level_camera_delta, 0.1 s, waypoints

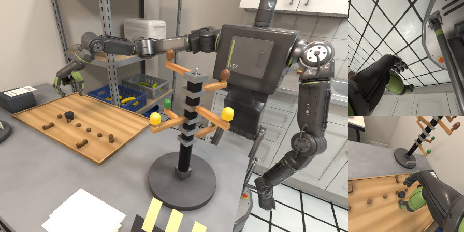R -401 323 677, 0 100 -6, -95 -1 -31, 50, tips 15 14 124, 24 79 125, 7 79 125, -10 40 66, -22 39 60. L 572 865 621, 57 49 65, -2 -79 61, 50, tips 15 -14 125, 21 -79 126, 4 -80 125, -12 -80 122, -28 -82 109. Base. Camera 1327, 4 51 86, 100 -7 0

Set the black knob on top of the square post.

R468534518500501501501t500500500i500500500m500500500r500500500l501500500 L501500500500500500499t500501500i500500500m500501500r500500500l500500500 B500500500
